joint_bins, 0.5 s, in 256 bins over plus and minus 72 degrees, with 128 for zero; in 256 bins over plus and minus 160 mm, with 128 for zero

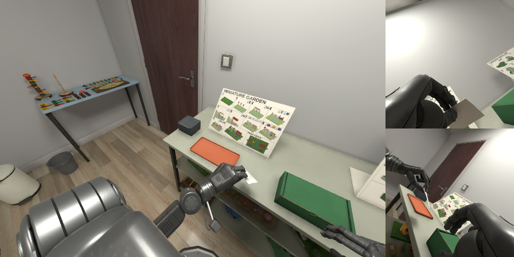R joints -11 39 10 117 107 -55 -64, 367 -206 918, 34 58 -74, 37 64 67, 36, tips 15 21 124, 24 72 125, 7 73 125, -10 40 66, -21 39 59. L joints -19 6 -13 128 55 -13 -51, 401 74 941, 80 -38 -47, -43 20 -88, 0, tips 15 -43 123, 23 -54 125, 6 -54 124, -10 -43 56, -22 -42 51. Torso joints 305. Base. Head 38 38. Camera 72 53 1407, 60 48 -63, 61 -79 -2

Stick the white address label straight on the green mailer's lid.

128 128 128 128 128 128 128 98 128 128 128 128 128 128 128 128 128 128 128 128 128 128 128 128 128 128 128 128 128 128 0 127 129 129 128 129 128 128 128 128 128 128 128 128 128 128 128 138 20 130 128 128
